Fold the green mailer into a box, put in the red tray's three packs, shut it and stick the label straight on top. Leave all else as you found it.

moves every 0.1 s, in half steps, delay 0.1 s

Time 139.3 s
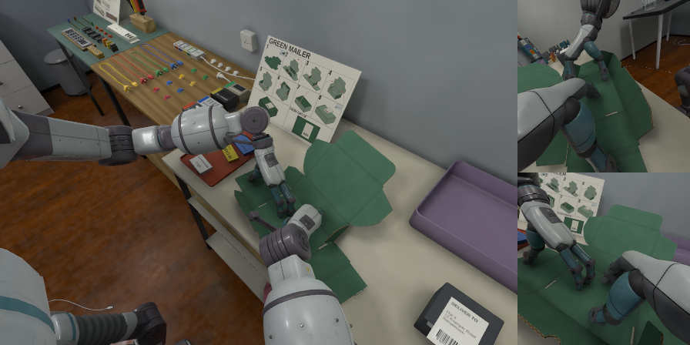C549 R513690357482594530577494564068t528517654i530599655m507613654e516632209 L491693389485598488442501581119t522532641i529357644m507348637e378651413

R504530501t493494500i500508500m499497501 L494492492506494500500t500496502i500498498m499502503
R503532500t493493500i500507500m499498501 L493458490507486493500t500501499i500494496m499501502
Rt493493500 L500440497504470487500t501507496i500492495m500498500
Rt493493500i500503500m498501501 L507444504495456487500
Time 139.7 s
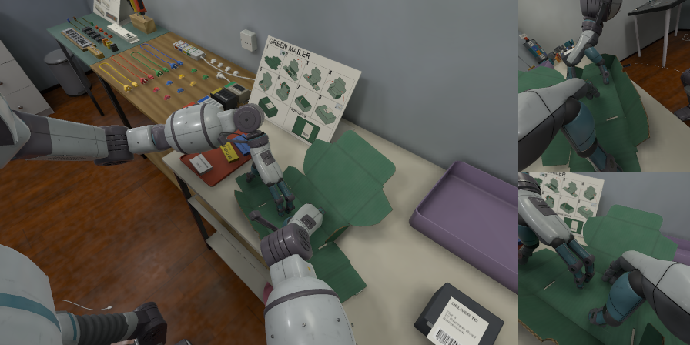C549 R514690357482594531577494564074t529514653i530608655m507610653e516632209 L490687387491599490436502576119t522530642i530354641m506350640e373652414

Rt493492500i500502500 L507454507491450489500t500505497
Ri500502500 L506458511492450488500
L502460513492450488500
Rt493492500 L496460513492450488500
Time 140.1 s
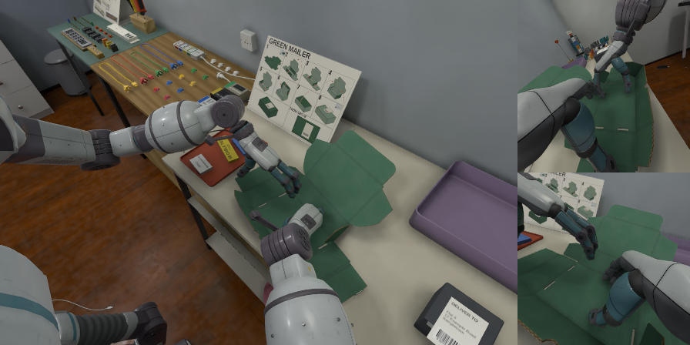C549 R514690357482594531577494564076t529514653i530610655m507610653e516632209 L492677389505599484413512547119t521537638i529349639m506348639e362654412

Rm499502501 L492466512492450488500
Rt493491500 L489474512492450488500
Ri500501500 L485484508494450486500
L479492505494450486500
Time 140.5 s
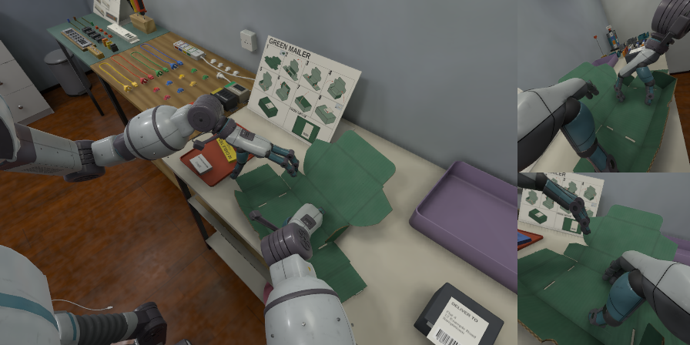C549 R514690357482594531577494564076t529514653i530611655m507610653e516632209 L490669391520597483403522511119t521537638i529349638m506348639e349658405

L475500501492450488500e448548403
L472504501494450489500e456552383
L468508503494450489500e461550369
L468516503495452487500
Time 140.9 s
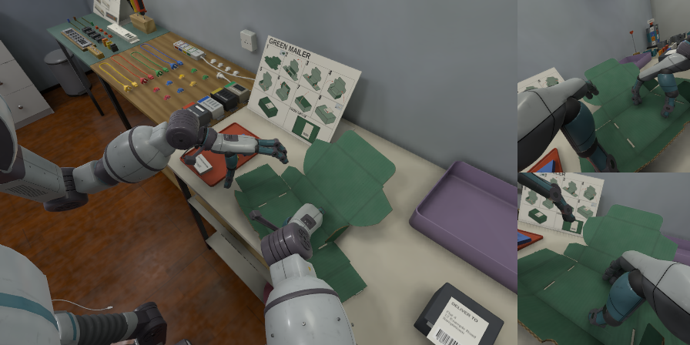C549 R514690357482594531577494564077t529513653i530611655m507610653e516632209 L485668392535593488409531473119t521537638i529349638m506348639e338668385

L473544500499466486500
L489564498505482486500
L513550509503490494500
L536522523496492504500
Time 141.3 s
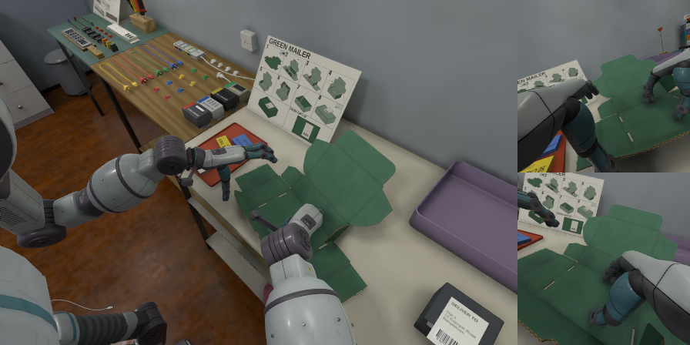C549 R514690357482594531577494564076t529514653i530611655m507610653e516632209 L481676392546589496421539454119t521537638i529349638m506347639e329674359

L549506529491492510500
L549506529491490510500
L548506531492490509500
L546506529492490509500
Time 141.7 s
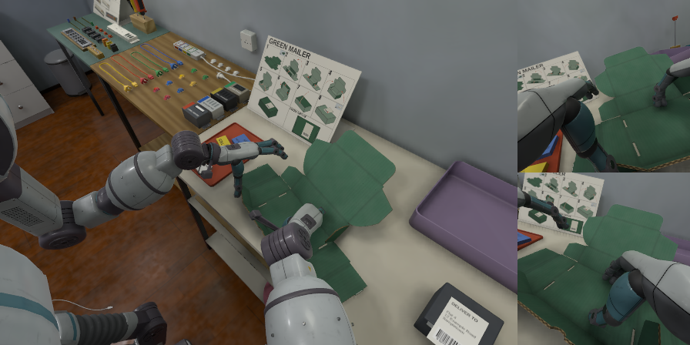C549 R514690357482594530577494564077t529513653i530611655m507610653e516632209 L490677398541591493422532446119t521538638i529349638m506347639e342677359

L546504529491490510500
L544506529491492510500
L531514520486496515500t500499501
L516524509481498521500
